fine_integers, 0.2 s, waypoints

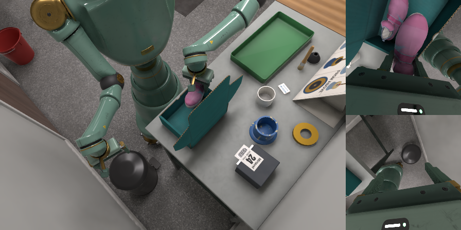R 447 -336 116, 0 0 -100, 0 -100 0, 110. L 378 105 137, 5 3 -100, -85 -52 -5, 47. Base. Camera 821 -149 1053, -39 10 -91, 50 86 -13
44673,-33639,11584,31411,0,-10,11000,37836,10463,13656,-26972,15156,-414,4682,0,0,0

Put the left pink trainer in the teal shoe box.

44657,-33634,11584,31416,9,-1,11000,38604,7197,13642,-25219,17864,-660,2969,-1,-6,0
